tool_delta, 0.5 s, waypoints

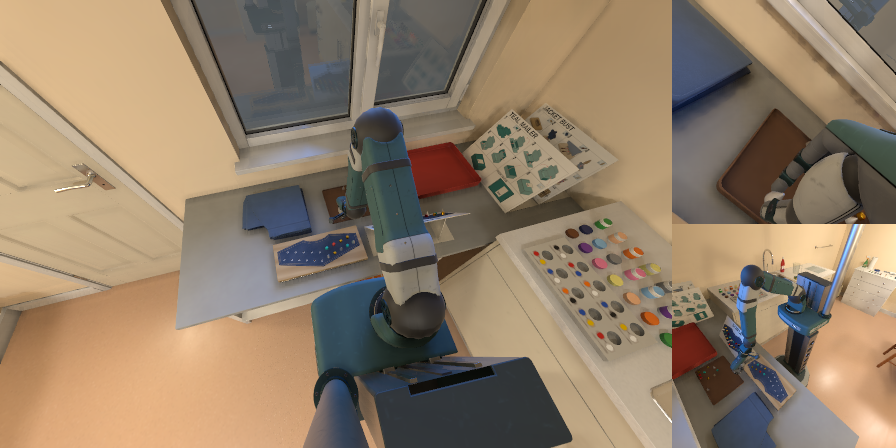R 27 852 550, 0 100 1, -22 -1 98, 2, tips 15 34 125, 16 58 126, 6 44 68. Base. Camera 933, 0 86 51, 100 0 0

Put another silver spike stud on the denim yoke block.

R602396500501500470498t501507498i501494499m500500500
